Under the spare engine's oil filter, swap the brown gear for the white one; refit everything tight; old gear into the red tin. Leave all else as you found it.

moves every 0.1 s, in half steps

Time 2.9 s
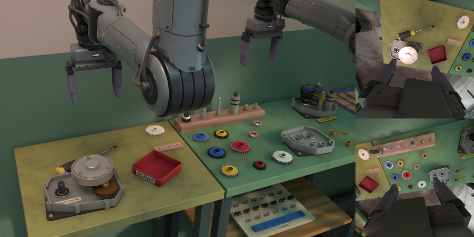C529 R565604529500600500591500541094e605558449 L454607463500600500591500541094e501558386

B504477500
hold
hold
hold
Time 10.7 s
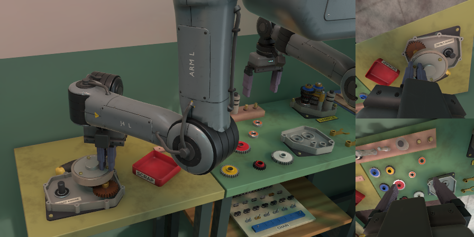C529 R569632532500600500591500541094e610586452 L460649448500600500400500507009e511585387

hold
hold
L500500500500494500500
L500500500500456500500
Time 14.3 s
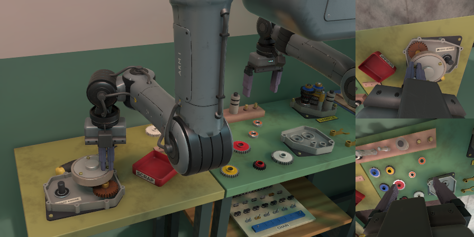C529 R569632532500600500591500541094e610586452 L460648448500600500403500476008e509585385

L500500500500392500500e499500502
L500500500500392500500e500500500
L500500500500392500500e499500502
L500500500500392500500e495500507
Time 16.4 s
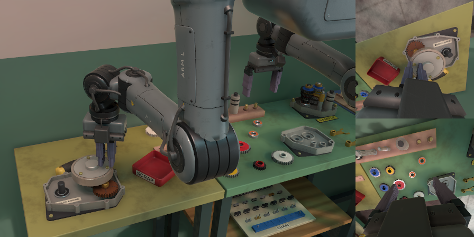C529 R569632532500600500591500541094e609586452 L460645448500600499401500516015e510584378

L500500500501606498500
L500500500501606498500
L500500500502606501500
L500500500502606501500
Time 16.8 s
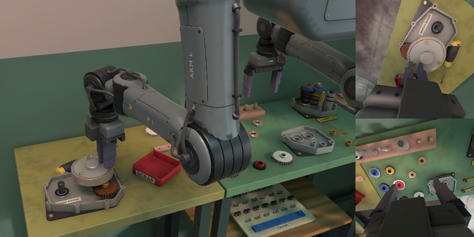C529 R569632532500600500591500541094e610586452 L460645448500600500435500576015e515583377

L500500500500604500500
L499500502500606500500
L500500500500606500500
L500500500500606500500
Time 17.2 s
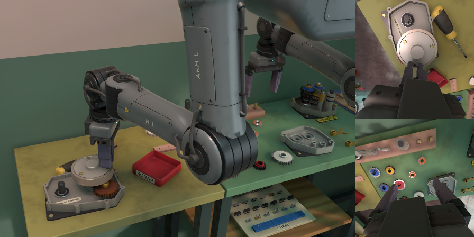C529 R569632532500600500591500541094e610586452 L460645447500600500521500598015e517583378

L500500500500606500500
L499500502500606500500
L500500500500606500500
L500500500500606500500
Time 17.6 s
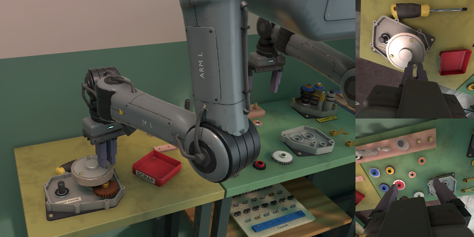C529 R569632532500600500591500541094e610586452 L460645447500600500585500553015e518583380

L500500500500606500500e502504526
L500500500500606500500
L500498500500604500500
L503500500498606499500
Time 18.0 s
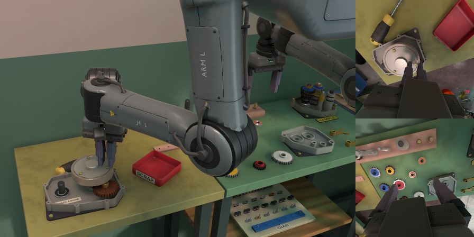C529 R569632532500600500591500541094e610586452 L460645447500600501599500485015e518584385

L502500501498606499500
L499500502500606500500
L498500499500606500500
L500500500500606500500e495502518
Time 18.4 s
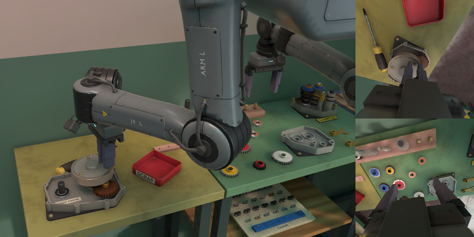C529 R569632532500600500591500541094e610586452 L460645447500600500548500412015e517585390

L500500500500604500500e498500506
L500500500500606500500e499500502
L500500500500606500500e499500502
L500500500500606500500e500500500
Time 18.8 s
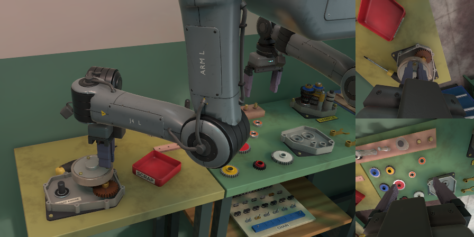C529 R569632532500600500591500541094e610585452 L460645448500600500471500404015e517585391

L500500500500608500500e501500498
L500500500500608500500e500500500
L500500500500606500500e500502503
L500500500500606500500
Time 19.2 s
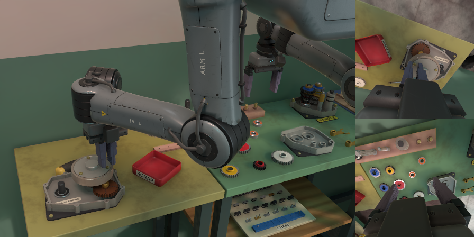C529 R569632532500600500591500541094e610586452 L460645447500600500410500456015e517585391

L500502500500602500500e495502507
L499512502500576500500
L501522498500548500486
L500516497500524500500
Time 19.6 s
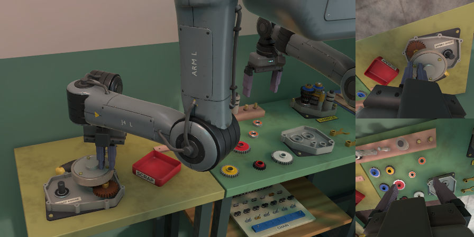C529 R569632532500600500591500541094e610586452 L460648447500600500400500505015e512585390

hold
hold
hold
hold
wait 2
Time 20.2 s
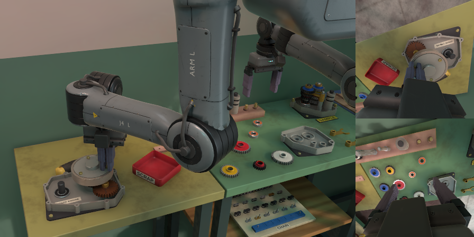C529 R569632532500600500591500541094e610586452 L460649447500600500400500506008e511585389

L500500500500454500500
L500500500500408500500
L500500500500394500500
L500498500500394500500
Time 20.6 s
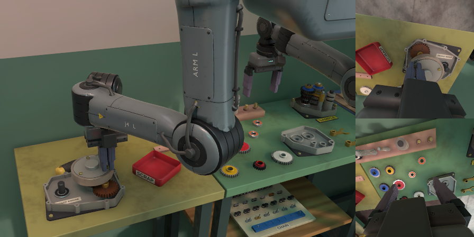C529 R569632532500600500591500541094e610586452 L460649448500600500412500453008e514585386

L500500500500394500500
L498500499500392500500
L498500499500392500500
L498500499500394500500
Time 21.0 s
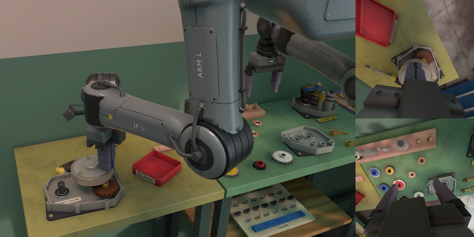C529 R569632532500600500591500541094e610586452 L460648448500600500474500403008e517584382

L498500499500394500500
L498500499500392500500
L498500499500392500500
L497498500500394500500
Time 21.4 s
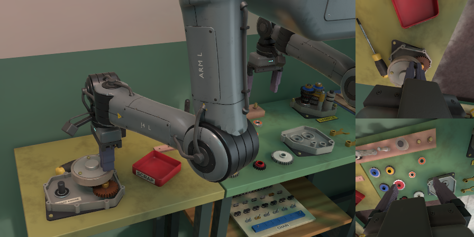C529 R569632532500600500591500541094e610586452 L460648448500600500553500415008e518583380

L498498499500394500500
L498500499499392502500
L500500500499392502500
L500498500500394500500
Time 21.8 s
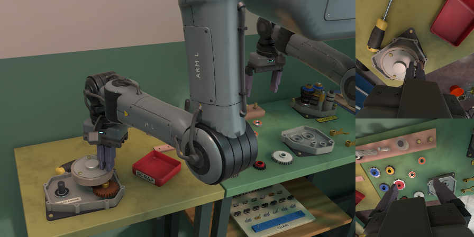C529 R569632532500600500591500541094e610586452 L460648448499600500598501480008e517583378

L500498500501394498500
L499500502500392500500
L500500503500392500500
L500500500500394500500
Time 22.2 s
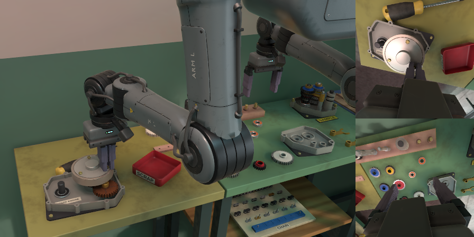C529 R569632532500600500591500541094e610586452 L460648448500600500581500558008e516583378

L500500500500394500500
L500500500500394500500e481506513
L500498500500392500500
L500498500500392500500
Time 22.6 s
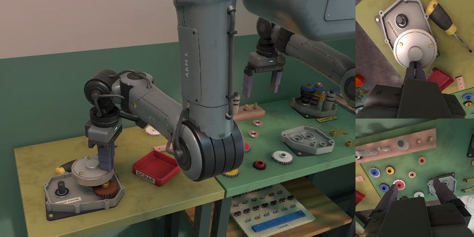C529 R569632532500600500591500541094e610586452 L460648448500600500523500597008e512584381

L500500500500394500500
L500500500500394500500
L500500500501394498500e489500516
L500500500501394498500e497500508
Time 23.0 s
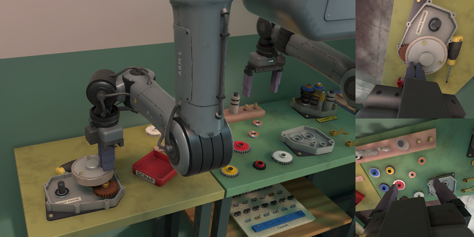C529 R569632532500600500591500541094e610586452 L460648448500600500436500577008e509585385

L500500500500392500500e497500500
L500500500500392500500e500498497
L500500500500392500500e500498500
L498500499500394500500e500498500
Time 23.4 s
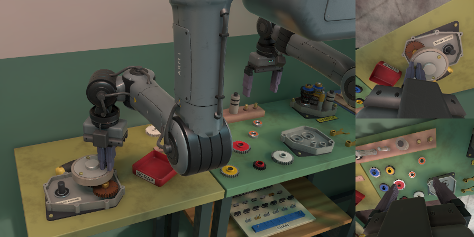C529 R569632532500600500591500541094e610586452 L460648448500600500401500517008e509585384

L500500500500392500500e500500500
L498500499500392500500e500500500
L498500499500392500500e499500502
L498500499500392500500e498500503
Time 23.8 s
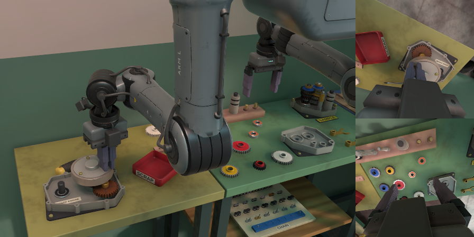C529 R569632532500600500591500541094e610586452 L460648448500600500420500439008e509585385

L498500499500392500500e494500505
L498500499500400500510e494500505
L499500502500438500506
L499500502500478500500
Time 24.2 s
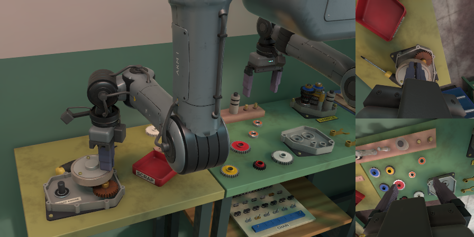C529 R569632532500600500591500541094e610586452 L460648447500600500483500401008e508585386

hold
hold
hold
hold
hold
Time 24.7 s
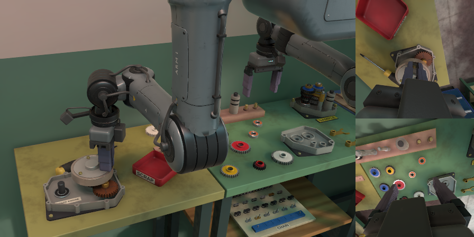C529 R569632532500600500591500541094e609586452 L460648448500600500487500401014e507585386

hold
L500488500500538500500
L500480500500578500500
L498484499499598502500e503494468
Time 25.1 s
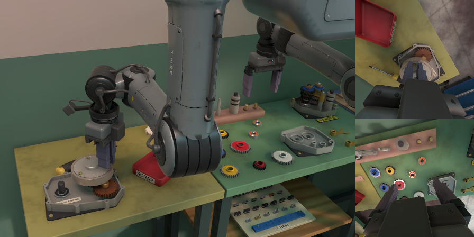C529 R569632532500600500591500541094e609586452 L459646448500600500451500413014e505585382

L500494500500604500500e524494480
L503500500501606498500
L500500500500604500500
L500500500502606501500
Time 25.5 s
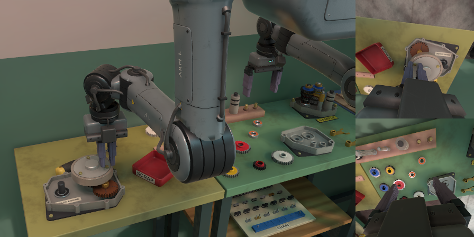C529 R569632532500600500591500541094e610586452 L460645448500600499403500475014e509584378

L498500499502606501500
L502500501500606500500
L500500500500606500500
L500500500500606500500
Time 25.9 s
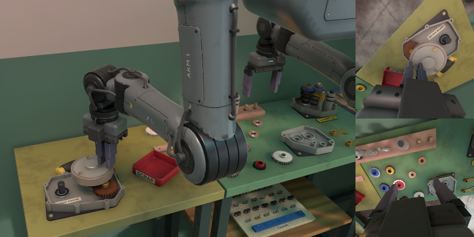C529 R569632532500600500591500541094e610586452 L460645448500600500410500545014e513583377

L500500500500606500500
L499500502500604500500
L500500500501606498500
L500500500501606498500
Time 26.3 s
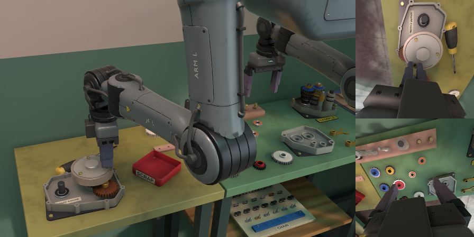C529 R569632532500600500591500541094e610586452 L460645448500600500470500596014e517583377

L500500500500606500500
L500500500500606500500
L500500500500606500500
L500500500500606500500
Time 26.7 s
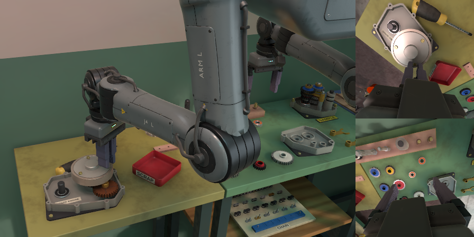C529 R569632532500600500591500541094e610586452 L460645448500600500558500582014e518583379

L500500500500606500500
L500500500500606500500
L500500500500606500500
L499500502500604500500
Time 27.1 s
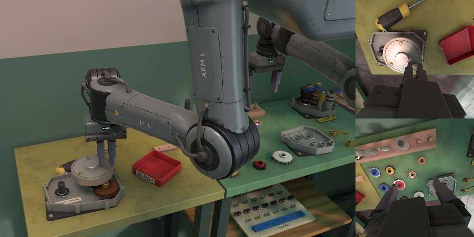C529 R569632532500600500591500541094e610586452 L460645448500600500599500515014e519583382

L500500500500604500500
L500500500500606500500e495504528
L500500500500606500500
L500500500500606500500
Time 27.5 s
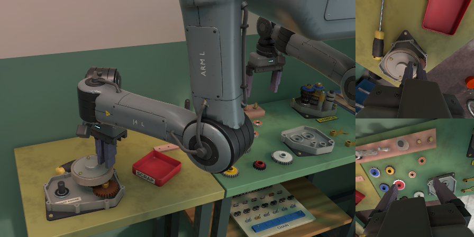C529 R569632532500600500591500541094e610585452 L460645448500600501579500439014e518584387

L501500498498606499500
L500500500500606500500e496502519
L500500503500606500500e498502506
L500500500500606500500e500500500
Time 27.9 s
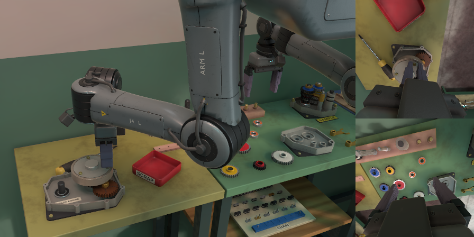C529 R569632532500600500591500541094e610586452 L460645448500600500520500402014e517585391

L500500500500606500500e500500500
L500500500500606500500e500500500
L500500500500606500500e500500500
L500500500500606500500e500500500
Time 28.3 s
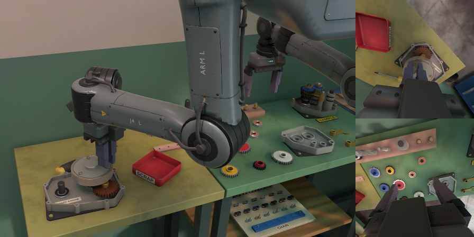C529 R569632532500600500591500541094e610585452 L460645448500600500435500424014e517585391

L500500500500606500500e499502502
L500500500500608500500e498502506
L500502500500602500500
L500512500500576500500
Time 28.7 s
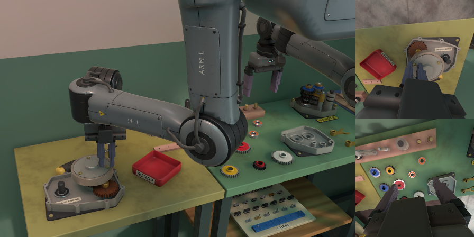C529 R569632532500600500591500541094e610586452 L460646448500600500400500490014e516585393

L500518500500548500486
L500514497500524500500
hold
L502502501
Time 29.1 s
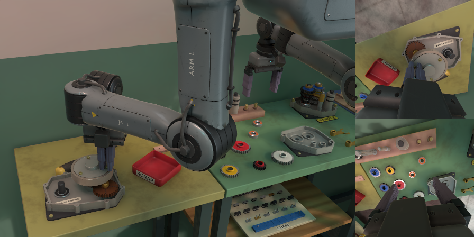C529 R569632532500600500591500541094e610586452 L460648447500600500400500506008e511585390

hold
hold
L500500500500492500500
L500500500500454500500
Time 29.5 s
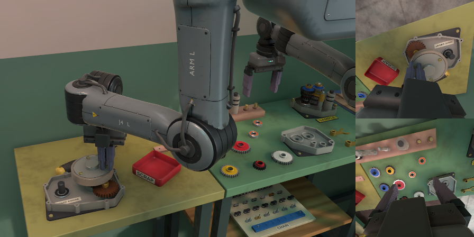C529 R569632532500600500591500541094e610586452 L460648448500600500400500504008e511585390

L500500500500414500500
L500500500500396500500
L498500499500392500500
L498500499500392500500
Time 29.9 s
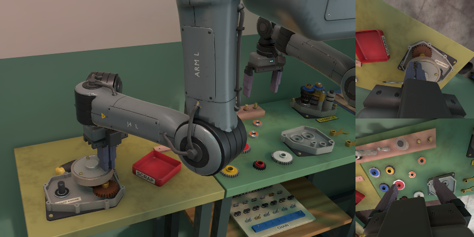C529 R569632532500600500591500541094e610586452 L460648448500600500430500429008e514585386

L498500499500392500500
L498500499500394500500
L498500499500394500500
L498498499500394500500
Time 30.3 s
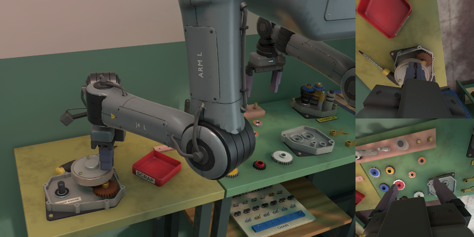C529 R569632532500600500591500541094e610586452 L460648448500600500494500400008e517584382

L498498499500392500500
L499498502499392502500
L499498502499394502500
L498498499500394500500
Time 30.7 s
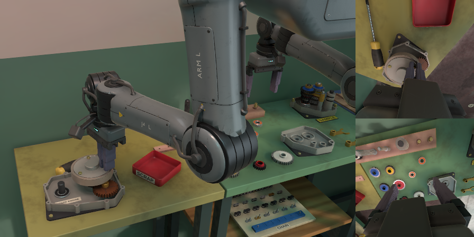C529 R569632532500600500591500541094e610586452 L460648448500600500569500427008e517583379

L498500499500394500500
L500500500500392500500
L500498500500392500500
L500498500500394500500
